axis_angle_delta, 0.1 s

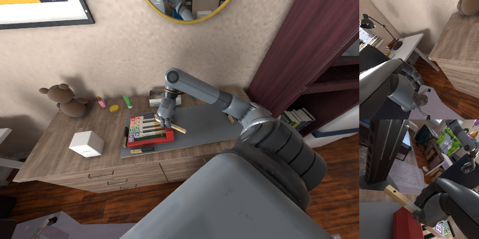R 424 -247 161, 0 0 -100, -43 90 0, 7, tips 17 35 123, 25 59 125, 6 58 125, -13 42 56. L 438 454 176, 2 -1 -100, -90 -43 -1, 23, tips 17 -27 124, 25 -67 125, 6 -67 125, -14 -68 121. Base. Head -38 52. Camera 110 -81 649, 49 -36 -79, -61 -79 -2

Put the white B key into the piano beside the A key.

right position: 2.1 4.2 0.1; rotation: 0.00 -0.01 1.00 12.5; gripper: 0.0; thumb: 0.3 2.3 -0.9; index: -0.1 -1.1 -0.5; middle: 0.0 -1.2 -0.5; ring: 0.0 0.0 0.0
left position: 0.0 0.0 0.0; rotation: -0.97 -0.23 -0.10 0.1; gripper: 2.3; thumb: 0.0 0.0 0.0; index: 0.0 0.0 0.0; middle: 0.0 0.0 0.0; ring: 0.0 0.0 0.0
base: 0.0 0.0 0.0
